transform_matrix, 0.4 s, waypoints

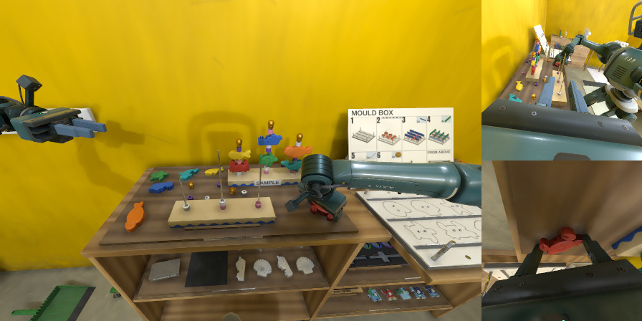R 455 -276 28, 26 -43 -86, 86 51 0, 77. L 509 333 272, -11 -98 -16, -99 11 0, 27. Base. Camera 119 -5 410, 86 -4 -52, -5 -100 0
right matrix: -0.438 0.860 0.262 0.455 0.743 0.510 -0.434 -0.276 -0.507 0.005 -0.862 0.028; gripper: 0.077
left matrix: -0.021 -0.994 -0.106 0.509 -0.156 0.108 -0.982 0.333 0.987 -0.004 -0.158 0.272; gripper: 0.027
base: 0.000 0.000 0.000

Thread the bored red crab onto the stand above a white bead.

right matrix: -0.427 0.864 0.266 0.455 0.750 0.503 -0.429 -0.273 -0.504 0.016 -0.863 0.052; gripper: 0.074
